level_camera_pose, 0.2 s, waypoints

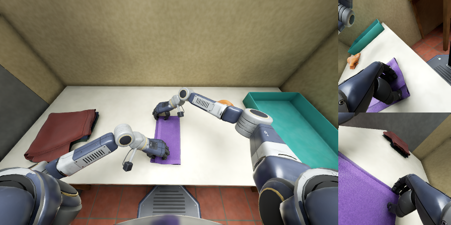R -50 593 419, -13 99 0, -99 -13 2, 34, tips 15 23 124, 21 71 125, 4 71 125, -13 72 122, -27 74 109. L -55 595 180, 0 100 -1, -100 0 2, 34, tips 15 -23 124, 21 -72 125, 4 -72 125, -13 -72 121, -27 -74 109. Base. Head 0 52. Camera 620, 0 79 62, 100 0 0
R488648355487599500401487502034t500500500i500500500m500500500r500500500l500500500 L486649295500600499400500502034t500500500i500500500m500500500r500500500l500500500 B500500500 E500500

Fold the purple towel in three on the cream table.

R487649355487599500401487502035m500499500 Lt500499500l500499500 E499500
